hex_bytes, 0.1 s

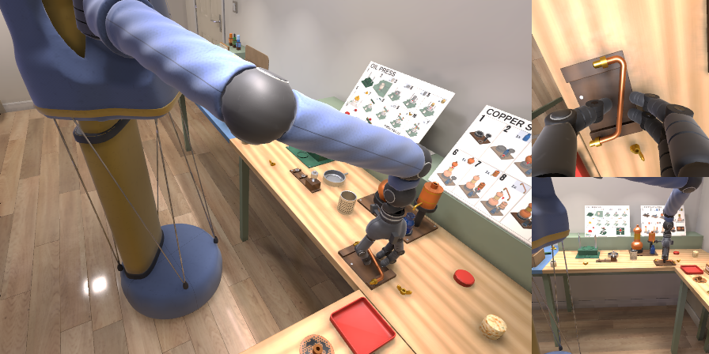R 368 738 601, 2 100 1, 99 -3 16, 27, tips 0 -25 176, 15 24 178, -15 24 178. Base. Camera 765, 3 59 81, 100 -4 0

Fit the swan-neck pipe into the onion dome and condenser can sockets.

800800800800800800D6A80081C7FC8007E58018007E5801800800800
